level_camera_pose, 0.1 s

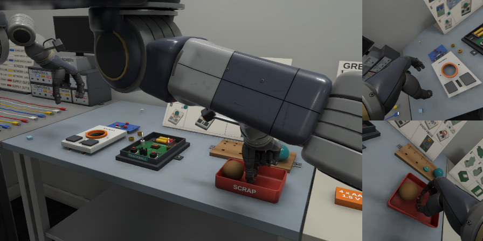R 174 354 636, 0 100 0, 47 0 88, 17, tips 15 25 124, 15 70 125, 7 45 63, -10 42 56, -22 41 52. L -357 230 918, 0 100 0, -47 0 -88, 69, tips 15 -5 124, 24 -88 126, 6 -89 126, -10 -40 66, -21 -39 60. Base. Camera 382, 0 32 95, 100 0 0
R544589409500600500547500588017t500500500i500500500m500500500r500500500l500500500 L411557479500600500453500412069t500500500i500500500m500500500r500500500l500500500 B500500500

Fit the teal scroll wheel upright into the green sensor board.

R543588409500600500547500588022t500496500i500503500m500498507r500498506l500498505 Lr500500499
